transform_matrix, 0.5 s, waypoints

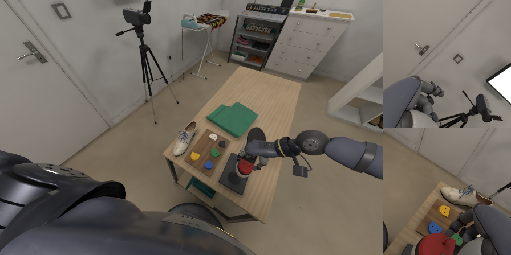R 381 -126 225, -17 4 -98, 20 98 1, 31, tips 15 15 124, 15 77 126, 6 45 62, -10 43 56, -22 42 51. L 470 454 735, 98 10 -18, 13 -98 12, 72, tips 15 12 123, 15 -105 124, 6 -44 75, -10 -40 66, -21 -39 59. Camera 120 24 728, 58 20 -79, 32 -95 0
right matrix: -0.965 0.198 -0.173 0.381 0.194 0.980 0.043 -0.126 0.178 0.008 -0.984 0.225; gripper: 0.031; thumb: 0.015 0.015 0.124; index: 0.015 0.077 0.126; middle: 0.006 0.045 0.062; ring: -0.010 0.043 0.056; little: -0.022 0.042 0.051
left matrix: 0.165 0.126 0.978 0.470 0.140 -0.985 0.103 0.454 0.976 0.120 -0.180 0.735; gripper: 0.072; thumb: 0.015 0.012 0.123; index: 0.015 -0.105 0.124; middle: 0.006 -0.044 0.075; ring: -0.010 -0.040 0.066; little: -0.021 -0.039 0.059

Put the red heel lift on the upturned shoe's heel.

right matrix: -0.965 0.199 -0.173 0.380 0.194 0.980 0.044 -0.126 0.179 0.009 -0.984 0.238; gripper: 0.041; thumb: 0.015 0.008 0.125; index: 0.015 0.085 0.126; middle: 0.006 0.045 0.063; ring: -0.010 0.042 0.057; little: -0.022 0.041 0.051
left matrix: 0.166 0.127 0.978 0.471 0.140 -0.985 0.104 0.454 0.976 0.120 -0.181 0.735; index: 0.015 -0.106 0.124; middle: 0.006 -0.043 0.075; ring: -0.011 -0.040 0.067; little: -0.021 -0.039 0.060
